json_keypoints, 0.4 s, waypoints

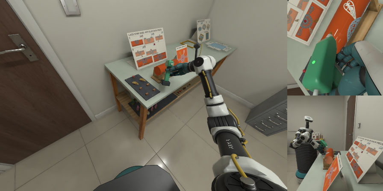R 635 -397 150, 36 86 -37, 68 -51 -52, 50, tips 15 8 125, 21 73 125, 4 74 125, -13 71 122, -28 90 109. Base. Camera 165 -35 502, 62 -27 -74, -34 -94 6
{"arm": {"points": [591.9, -499.9, 194.5, 610.6, -379.1, 168.3, 658.6, -414.9, 131.6], "thumb": [14.7, 8.4, 125.0], "index": [20.8, 73.5, 125.4], "middle": [4.0, 73.8, 125.4], "ring": [-12.9, 71.3, 121.5], "little": [-27.8, 90.3, 108.9]}, "base": [0.0, 0.0, 0.000]}

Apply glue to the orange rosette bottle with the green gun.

{"arm": {"points": [594.7, -498.1, 182.9, 617.0, -380.7, 153.1, 655.1, -408.7, 123.5], "thumb": [16.2, 12.0, 125.2], "index": [20.8, 70.9, 125.0], "middle": [4.1, 72.2, 124.7], "ring": [-12.3, 69.7, 121.8], "little": [-27.7, 90.4, 109.0]}, "base": [-0.1, 0.1, 0.000]}
